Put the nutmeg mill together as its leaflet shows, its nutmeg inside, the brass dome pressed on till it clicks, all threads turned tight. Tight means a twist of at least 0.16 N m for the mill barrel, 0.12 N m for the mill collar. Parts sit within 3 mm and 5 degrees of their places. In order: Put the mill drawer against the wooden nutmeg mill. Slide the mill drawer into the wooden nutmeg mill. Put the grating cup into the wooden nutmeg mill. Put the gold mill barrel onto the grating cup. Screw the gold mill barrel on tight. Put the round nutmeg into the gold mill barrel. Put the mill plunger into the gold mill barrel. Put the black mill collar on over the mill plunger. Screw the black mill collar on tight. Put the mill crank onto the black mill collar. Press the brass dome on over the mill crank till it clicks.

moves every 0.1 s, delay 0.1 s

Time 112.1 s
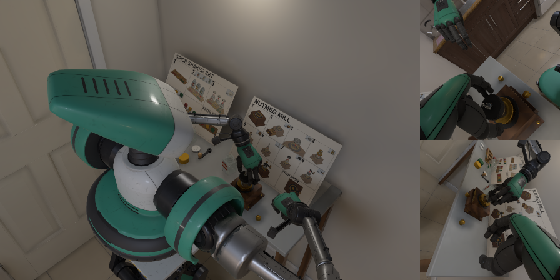C544 R565753418521595522456490589033t515523624i524570625m506571625r490540566l478539559e562676310 L539761468499600501439498580060t515491624i524416625m506416625r490460564l478460557e444709495

L500499499499449498500l500500501
L501498499500450498500
L501498500500449499500
L501499500500447499500l501501501
L501499500501446499500
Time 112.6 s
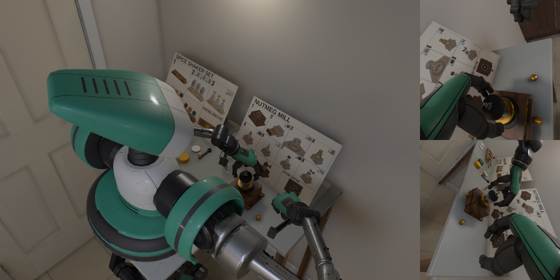C544 R565753418521595522456490589033t515523624i524570625m506571625r490540566l478539559e562676310 L539761468499600500400499508060t515491624i524416625m506416625r490460566l478460559e433715493

L502498500501446499500
L501499500501446499500
L500499501501446500500
L500499500501449500500t500494500i500506500m500505500e538512466
L500499500501454500500t500489500i500511500m500511500
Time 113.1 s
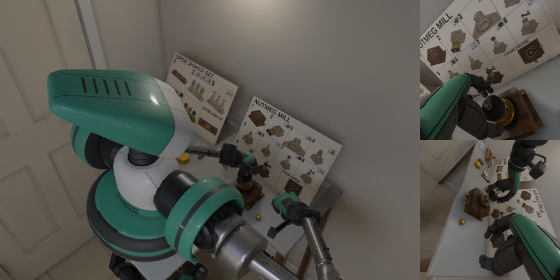C544 R565753418521595522456490589033t515523624i524570625m506571625r490540566l478539559e562676310 L539761468501600499438499421060t515491624i524416625m506416625r490460566l479461560e445727478

L500498500501460500500t500488500i500512500m500512500e530509462
L499499500501473501500t500498500i500507500e519510466
L499500500501488501500t501496500i500499500m500498500r500500499l500500499
Lt502487498i499503499m500502498r500500497l500500498
L499500500500501500500t502477495i499507498m500506497l501500497
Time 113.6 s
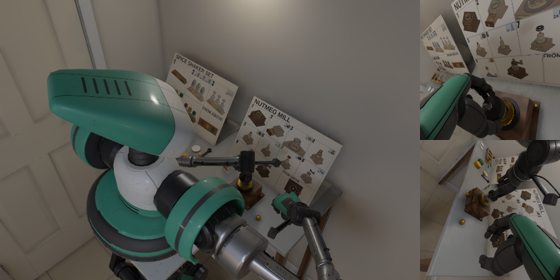C544 R565753418521595522456490589033t515523624i524570625m506571625r490540566l478539559e562677310 L539761468500600500501500400046t514486625i524425626m506425625r490460566l479461560e457731463

L500500501500517500500i499509498m500508497r500500497
L500500501500538501500t502476495i499513498m500512498r500500497l501499497
L500500501500551501500r500500497e462499529
L500500501500554500500r500500497l500500498
L500500500500554500500t501476495r500500497l500500498
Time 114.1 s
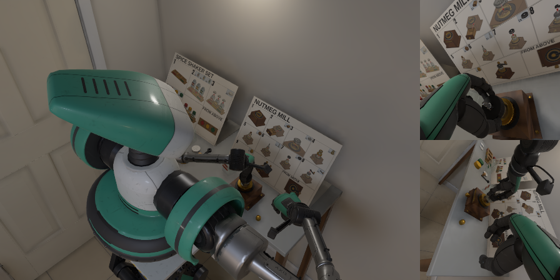C544 R565753418521595522456490589033t515523624i524570625m506571625r490540566l478539559e562677310 L539761468499600500457500410043t515483624i524426625m506425625r490460561l479460555e448731471

L501501500500554500500l500500498
L501501500499554500500r500499497l500499498
L500501500499554500500
L500501500499553500500
L500501500499553500500i498511498r499499499l500499499
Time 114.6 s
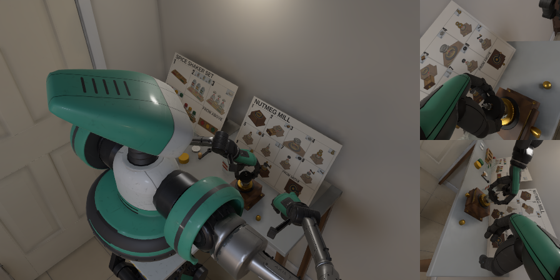C544 R565753418521595522456490589033t515523624i524570625m506571625r490540566l478539559e562677310 L539761468499600501401499486043t515484624i524426625m506425625r491459558l479460552e434723486

L500502501499553500500
L500502501499553501500
L500502501499554501500i499511498r500499499l500499499
L500502501499554501500
L500502501500554501500
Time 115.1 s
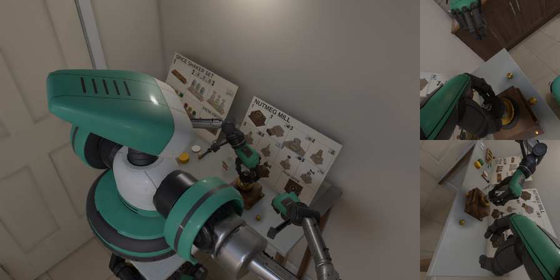C544 R565753418521595522456490589033t515523624i524570625m506571625r490540566l478539559e562677310 L539761467500600501433499574043t515484624i524426625m506426625r490458557l478459551e442713493

L499502500500554501500
L499502500500554501500e550481485
L499502501500554501500
L499502501501554501500
L499501501501553501500
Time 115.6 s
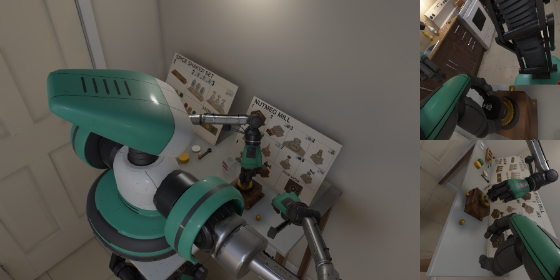C544 R565753418521595522456490589033t515523624i524570625m506571625r490540566l478539559e562677310 L538761467501600500515500599043t515484624i524426625m506425625r490458556l478458551e466705486

L499501501501537501500
hold
hold
L500501501500501500500
hold
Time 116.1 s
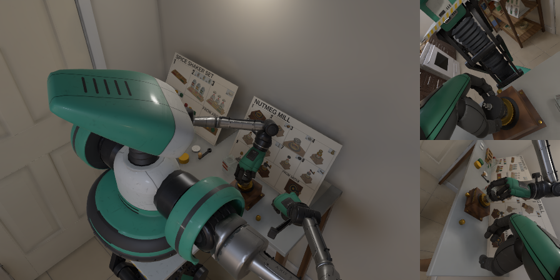C544 R565753418521595522456490589033t515523624i524570625m506571625r490540566l478539559e562677310 L538761467500600500569500572043t514484624i524426625m506425625r490458556l478458551e477700479

L500501500
hold
Lt501479496i499509498m500509497r500499500
Lt500491499i500504499m500504499
L500500500t500501500i500499500m500499500r500501500
Lt500501500i500499500r500501500
L500500500500498500500t500501500i500498500m500498500
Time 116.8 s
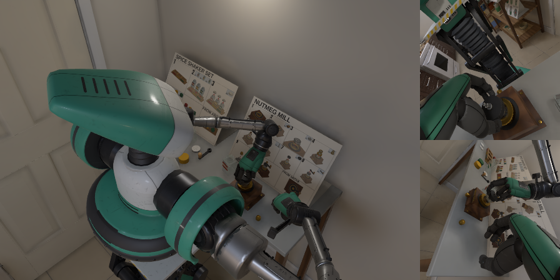C544 R565753418521595522456490589033t515523624i524570625m506571625r490540566l478539559e562677310 L538761467500600500570500572045t514485624i524425625m506425625r490457556l478458551e478700479

L500501500500482500500t500502500i500498500m500498500e489503510
L500501500500462499500t500504500i500495500m500496500
L500500500500450499500t501507500i500492500m500493500r500502503l500501501
L500499500500446499500t501504500r500501506l501502505
L500499500499446499500r500501505l500502504e451516522
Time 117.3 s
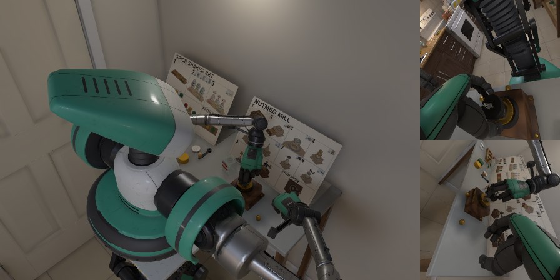C544 R565753418521595522456490589033t515523624i524570625m506571625r490540566l478539559e562677310 L539761467500600501521499598058t514491624i524418625m506418625r490459557l478459551e468704485

L500500500499446499500l501502506
L500500500499446499500i499500500r500500502
L501499500499446498500r500500502l501501504
L501498500500447498500r500500502l500500502
L500498500500449499500r500500502
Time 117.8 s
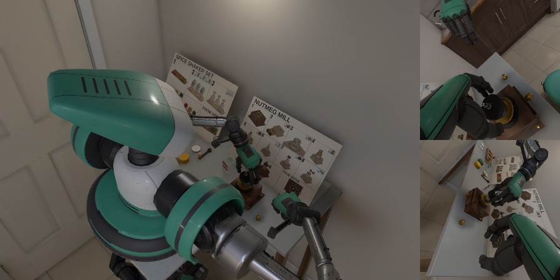C544 R565753418521595522456490589033t515523624i524570625m506571625r490540566l478539559e562677310 L539761468499600501430499572061t515491624i523416625m506416625r490460563l479461558e443711494

L500499499499450499500r500500502
L500499499500449498500r500500502
L501499499500448498500
L501499500500448499500
L501499500501447499500
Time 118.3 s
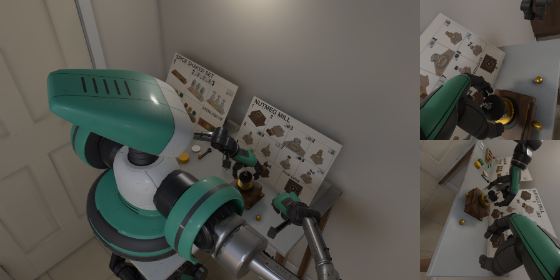C544 R565753418521595522456490589033t515523624i524570625m506571625r490540566l478539559e562677310 L539761468500600499401499486061t515491624i523416625m506416625r490460566l479461559e433717491

L501498500501446499500e525522472
L501499500501446500500
L500500501501446500500i500501500
L499500500501446500500t500494500i500506500m500506500e540512464
L499499500501446501500t500488500i500512500m500511500
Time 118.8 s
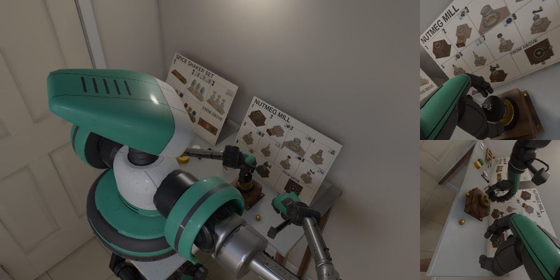C544 R565753418521595522456490589033t515523624i524570625m506571625r490540566l478539559e562677310 L539762469501600499457499410060t515491624i523416625m506416625r490460566l479461559e445729476

L500498500501460501500t500488500i500512500m500512500
L500499499501481501500t501500500i500504500m500504500
Lt502495499i500499499m500499499r500500499
Lt502485497i499503499m500503498r500500497l500499498
L499500500500512500500t502477496i499507499m500507498l501500497
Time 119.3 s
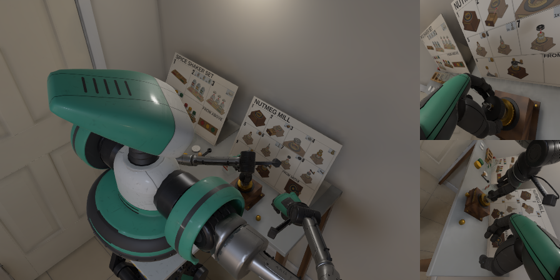C544 R565753418521595522456490589033t515523624i524570625m506571625r490540566l478539559e562677310 L539761468500600500501500400046t515486624i524424625m506424625r490460565l479461559e458730465

L500500500500529500500i499508499r500500497l501499497
L500500501500541500500t501477495i499512498m499512497r500500497l501499498
L500500501500546500500r500500497l500500498
L500500501500547500500t501477495r500500497l500500498
L500500501500546500500r500500497l500500498
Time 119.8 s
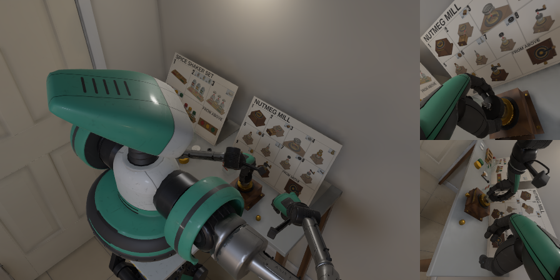C544 R565753418521595522456490589033t515523624i524570625m506571625r490540566l478539559e562677310 L539761468500600500444500417043t515483624i523425625m506425625r490460561l479460555e447729474

L500500500500546500500e473482530
L500500500500546500500t499476495m501510498r500499498l500499498
L500500500500535500500
L501500500499517499500
L501500500t496476495r499499499l500499499
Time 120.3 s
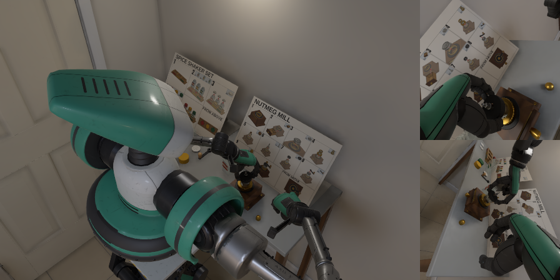C544 R565753418521595522456490589033t515523624i524570625m506571625r490540566l478539559e562676310 L539761468500600501403500474043t518484624i523425625m506426625r491459558l479459552e434721488

hold
L501500499500501500500t494476494i500511498r499499499l500499499
hold
L500501499500515501500
L500501499500537501500
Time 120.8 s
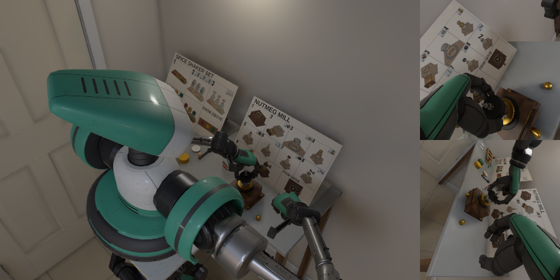C544 R565753418521595522456490589033t515523624i524570625m506571625r490540566l478539559e562676310 L539761468500600500403500475043t517484624i523425625m506426625r490458556l478458551e434721488

L501500500500538500500t494477495r500499499
L501499502500520499500
Lt492477495
hold
Lt494478495i499509498
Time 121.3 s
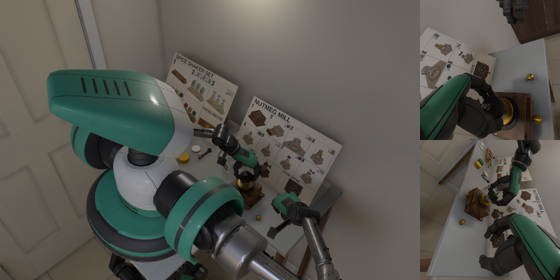C544 R565753418521595522456490589033t515523624i524570625m506571625r490540566l478539559e562676310 L539761467500600500401500516043t518484624i524426625m506425625r490457556l478458551e433715493

Lt496489499i500504500m500505499
Lt501500500i500499500m500499500
Lt500501500
L500499501t499501500i500498500m500498500
L500499501t499501500i500498500m500498500
Lt499503500i500497500m500497500
L500494500t498508500i500491500m500491500r500501502l500500502
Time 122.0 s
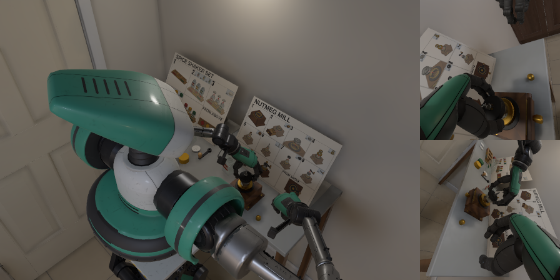C544 R565753418521595522456490589033t515523624i524570625m506571625r490540566l478539559e562676310 L539761468500600500401500517047t518486625i524424625m506424625r490457556l478458551e433715493

L500485500t497502500i500495500m500495500r500502506l500502505
L498476503500501500500t497492500i500505500m500505500r500502510l501503508
L495469508t498487500i500511500m500511500
L487474522502504498500t499496500i500504500m500505500
L476487538504507494500t500493499i499503500m500503499r500500501
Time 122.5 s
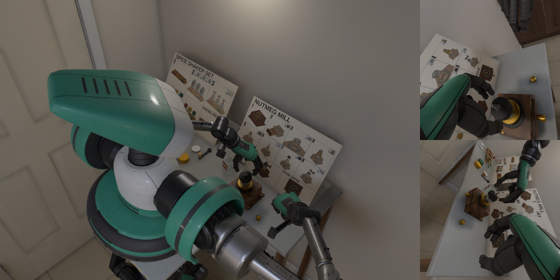C544 R565753418521595522456490589033t515523624i524570625m506571625r490540566l478539559e562676310 L539754469500600500402500517050t515486625i524421625m506421626r490460563l478460557e433712495

L469499549508509489500t500498500i500503500m500503500
L466507551512510485500t500496500
L465513550513511485500t500496500i500502500m500502500
L467516550512511488500t501486497i499506499m500506498r500500498l500500498
L470519551507511498500t500497499i500502499m500502499r500500501l501500500
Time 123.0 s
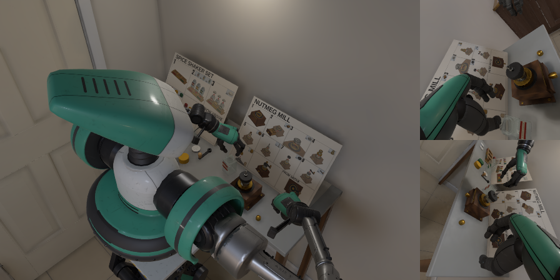C544 R565753418521595522456490589033t515523624i524570625m506571625r490540566l478539559e562676310 L524751494522596515408516535035t515478625i524429625m506428625r490460566l479461559e408703498

L472521552499511509500t500503500i500499500m501500500r500500501l500500501
L474523552493511516500
L476526550490511519500t500504501i500498501m500498501
L479529542490510517500
L482533533493509512500
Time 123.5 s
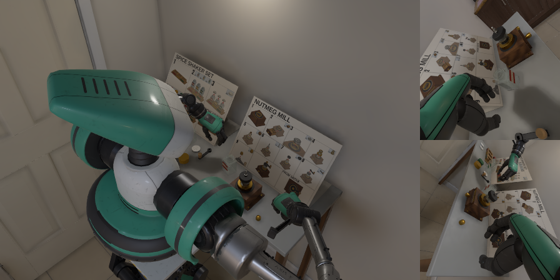C544 R565753418521595522456490589033t515523624i524570625m506571625r490540566l478539559e562676310 L509763521511599508415505553033t515477624i524429625m507430625r490460566l478461560e409701499

L487532521496506507500
L494527508499504503500
L499517501
L500507499501501501500
hold
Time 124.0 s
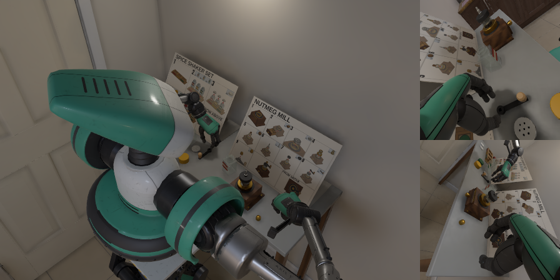C544 R565753418521595522456490589033t515523624i524570625m506571625r490540566l478539559e562676310 L503777530501600499421501561033t515477624i524429626m506429625r490460566l478461560e423706499

hold
L500501500
L502507500
L503514499500501500500
L502518499e511503498
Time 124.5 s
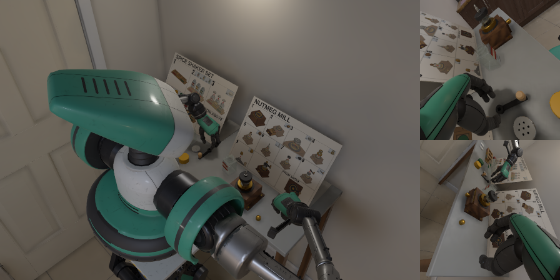C544 R565753418521595522456490589033t515523624i524570625m506571625r490540566l478539559e562676310 L503779530500600500421500561033t515477624i524429626m506429625r490460566l478461560e424707499

L501518500
L501514500
L499511500
L499505500
hold
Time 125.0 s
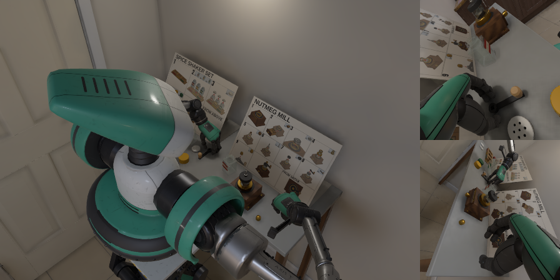C544 R565753418521595522456490589033t515523624i524570625m506571625r490540566l478539559e562677310 L504787530500600500421501562033t515477624i524429625m506429625r490460566l478461560e429709497

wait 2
L499501501
L499500501t500497500i500503500m500503500
Lt500495500i500505500m500505500
Lt500495500
L500500500t500495500i500505500m500505500
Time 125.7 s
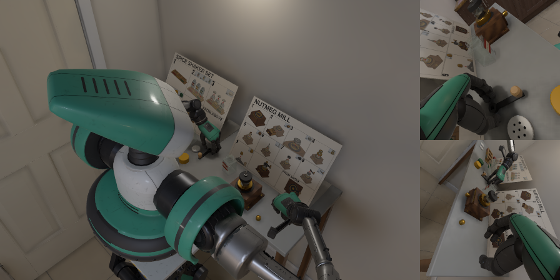C544 R565753418521595522456490589033t515523624i524570625m506571625r490540566l478539559e562677310 L504787530500600500421501562031t515476624i524430626m506430625r490460566l478461560e429709497

Lt500496500i500505500m500505500
Lt500496500i500506500m500505500
Lt500496500i500506500m500505500
Lt500496500i500506500m500505500
Lt500501500i500506500m500500499
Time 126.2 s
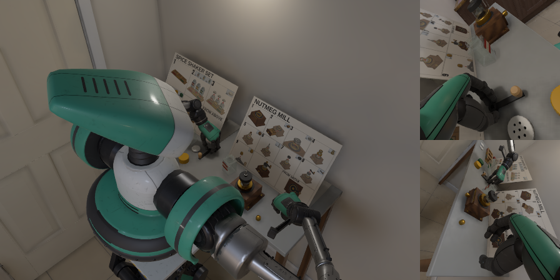C544 R565753418521595522456490589033t515523624i524570625m506571625r490540566l478539559e562677310 L504787530500600500421500562016t515469624i524438626m506438626r490460566l478461560e429709497

Lt500498499i500502499m500502499
Lt501490497i499504498m500504498r500500499l501500499
Lt501483495i498506497m500507497r500500497l501500497
Lt501485496
Lr500500497l501500497
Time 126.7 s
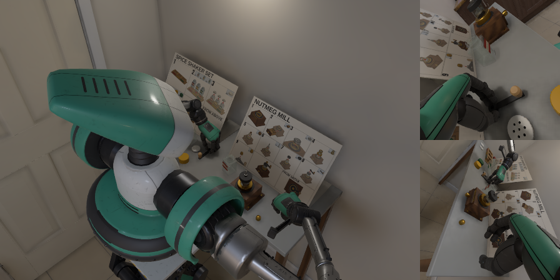C544 R565753418521595522456490589033t515523624i524570625m506571625r490540566l478539559e562677310 L504787530500600500421500562013t515469624i524441625m506440625r490460566l479461559e429709497

L500498500t501487496r500500497l501500497
L500493500m500506498
L500488500r500500497l500500498
L500490500r500500497l500500498
hold
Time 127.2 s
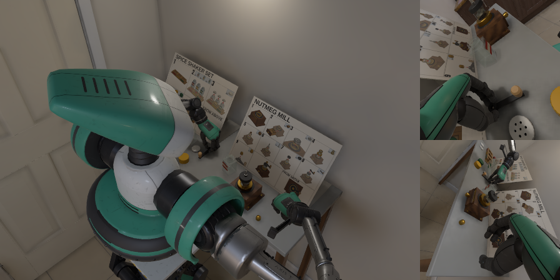C544 R565753418521595522456490589033t515523624i524570625m506571625r490540566l478539559e562677310 L504784530500600500421500562012t515468624i524441625m506440625r490460561l479461555e427708498

Lr500499497l500499498
hold
L501498500
L500490500500498500500
L500480499500496500500i499506498r500499499l500499499
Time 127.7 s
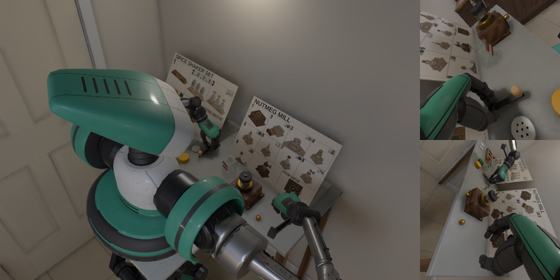C544 R565753418521595522456490589033t515523624i524570625m506571625r490540566l478539559e562677310 L504783530500600500421500562012t515468624i524441625m506440625r490459557l479460552e427708498

L502466496500491500500
L506455491500486500500
L512455480500483499500r499499499
L518461467499480499500t501485495i499507498m499508497l500499500
L522468459499478499500t501483495r499499499e482485503
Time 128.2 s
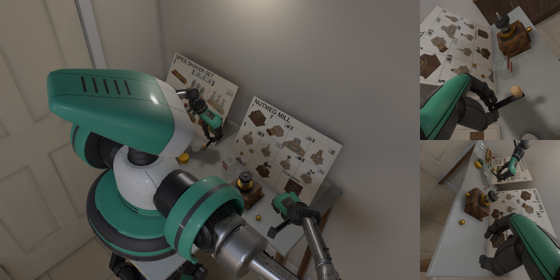C544 R565753418521595522456490589033t515523624i524570625m506571625r490540566l478539559e562677310 L506765526500600501411500546012t515468624i524441625m506440625r490458556l478459551e415702500

L525472456499476499500t502482494i498509497m499509496
L526476454499475499500r500499500
L526478453499475500500
L526481452499476500500t501483494
L527482452499476499500
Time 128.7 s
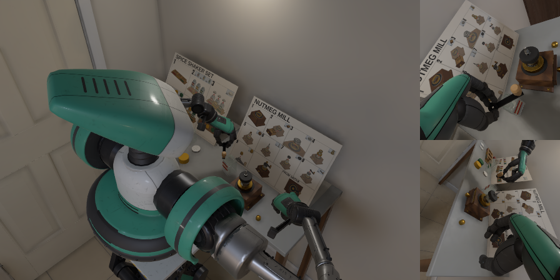C544 R565753418521595522456490589033t515523624i524570625m506571625r490540566l478539559e562677310 L520750500499600500400499500011t516467624i524441626m505440625r490457556l478458551e411697501

L527485452500476499500
L527488452500478500500
L527492453500481500500
L525497456500484500500e547517488
L519504467500489500500e535513488
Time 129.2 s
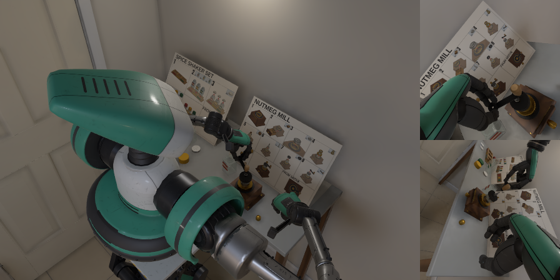C544 R565753418521595521456490589033t515523624i524570625m506571625r490540566l478539559e562677310 L534744475500600500408500461011t516467624i524441626m505440625r490457556l478458551e430707498

L511510480500493500500e521510490
L504508491
hold
L499500500
hold
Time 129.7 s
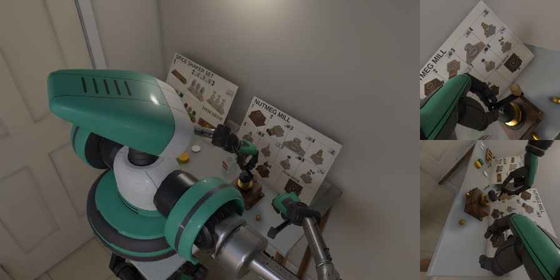C544 R565753418521595522456490589033t515523624i524570625m506571625r490540566l478539559e562677310 L538747467500600500412500453011t516467624i524441626m505440625r490457556l478458551e441711494

hold
L500502501498501498500
L499504501495502497500
L498505502493503496500t500483494m501509497
L498505503493504495500
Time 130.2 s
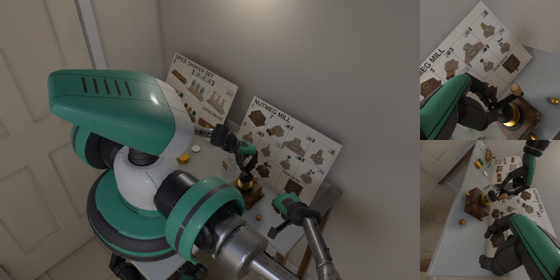C544 R565753418521595522456490589033t515523624i524570625m506571625r490540566l478539559e562677310 L538748467503600495411500455011t516467624i524441626m505440625r490457556l478458551e438712495

L499505502495503496500
L500504501497502498500
L500505500498501499500
L500505500
L500505500
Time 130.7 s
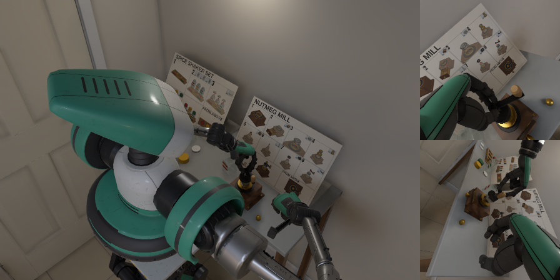C544 R565753418521595522456490589033t515523624i524570625m506571625r490540566l478539559e562677310 L538751468507599488409502459012t515467624i524441626m506439626r490457556l478458551e433712495

L500505500
L500506500
L500506499
hold
hold
